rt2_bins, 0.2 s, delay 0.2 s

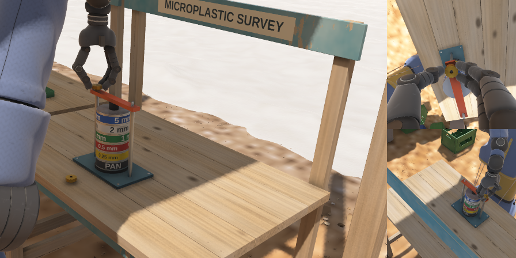R 671 235 260, 0 0 -100, 93 -36 0, 25, tips 0 -27 176, 15 18 178, -15 22 178. Base. Camera -196 -837 652, 74 58 -36, 64 -76 9

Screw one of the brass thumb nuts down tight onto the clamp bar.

0 129 129 128 128 128 84 244 128 130 128 128 126 128 128 127 127 128 128 128
